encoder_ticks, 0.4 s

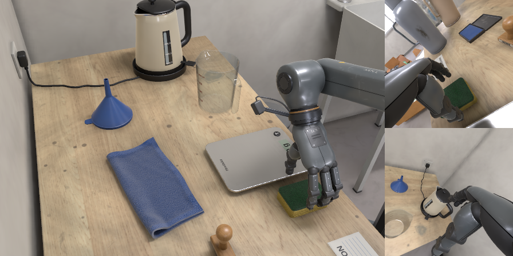R joints 88 44 -59 104 -117 94 -106, 506 38 425, 0 0 -100, 100 0 0, 96, tips 17 -13 122, 29 106 123, 6 107 125, -18 107 121. L joints -28 59 -23 128 30 -109 172, 219 414 59, 0 0 -100, 71 -71 0, 79, tips 17 1 124, 28 -95 125, 6 -95 125, -17 -95 121. Torso joints 875. Camera 206 993 657, 32 -70 -64, -91 -42 0
3049,2544,1378,3229,717,3120,843,96,17,-13,122,29,106,123,6,107,125,-18,107,121,1728,2717,1787,3506,2387,806,4008,79,17,1,124,28,-95,125,6,-95,125,-17,-95,121,875

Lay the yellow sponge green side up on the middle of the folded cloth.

3050,2544,1379,3229,718,3121,843,96,17,-13,122,29,106,124,6,107,125,-18,107,121,1745,2681,1746,3449,2349,837,4006,80,17,1,124,28,-95,125,6,-95,125,-17,-95,121,875
